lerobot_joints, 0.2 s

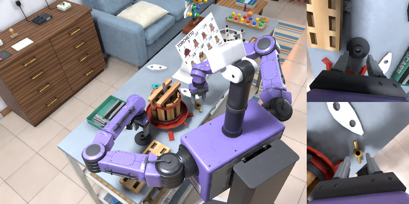R joints 121 35 43 104 91 68 50, 491 -182 67, 0 0 -100, -27 -96 0, 48. L joints 86 51 86 109 -64 -101 23, 476 186 72, 0 0 -100, 91 40 0, 55. Torso joints 721. Base. Camera -359 457 1206, 63 -27 -73, -49 -87 -10
{"right_j1.pos": 120.5, "right_j2.pos": 35.1, "right_j3.pos": 42.6, "right_j4.pos": 104.5, "right_j5.pos": 91.3, "right_j6.pos": 68.5, "right_j7.pos": 50.0, "right_grip.pos": 51, "left_j1.pos": 85.9, "left_j2.pos": 50.9, "left_j3.pos": 85.7, "left_j4.pos": 108.5, "left_j5.pos": -63.7, "left_j6.pos": -100.6, "left_j7.pos": 22.9, "left_grip.pos": 59, "t1.pos": 720.8, "forward.pos": 0.0, "left.pos": 0.0, "turn_left.pos": 0.0}

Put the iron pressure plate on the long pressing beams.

{"right_j1.pos": 116.5, "right_j2.pos": 34.5, "right_j3.pos": 42.1, "right_j4.pos": 103.0, "right_j5.pos": 89.8, "right_j6.pos": 64.8, "right_j7.pos": 50.4, "right_grip.pos": 55, "left_j1.pos": 83.0, "left_j2.pos": 50.4, "left_j3.pos": 84.4, "left_j4.pos": 107.1, "left_j5.pos": -68.1, "left_j6.pos": -96.8, "left_j7.pos": 20.9, "left_grip.pos": 59, "t1.pos": 720.7, "forward.pos": 0.0, "left.pos": 0.0, "turn_left.pos": 0.0}
